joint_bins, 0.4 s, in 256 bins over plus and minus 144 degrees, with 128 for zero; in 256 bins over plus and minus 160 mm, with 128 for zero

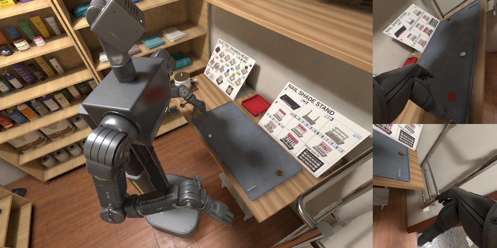R joints -17 18 -9 131 3 -75 19, 380 -200 138, 0 0 -100, 100 0 0, 81, tips 13 -10 103, 18 89 104, 3 90 105, -11 90 102, -24 88 86. L joints -54 1 36 124 51 -46 -37, 172 374 70, 0 0 -100, -100 -5 0, 59, tips 13 10 103, 13 -85 105, 5 -37 62, -9 -34 56, -18 -33 50. Torso joints 930. Base. Camera 399 -407 925, -26 60 -75, 96 27 -11

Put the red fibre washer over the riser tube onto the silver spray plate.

128 128 128 128 128 128 128 255 128 128 128 128 128 128 128 128 128 128 128 128 128 128 128 128 128 127 125 129 131 126 100 128 114 118 128 141 119 128 128 128 128 128 128 128 128 128 128 128 128 128
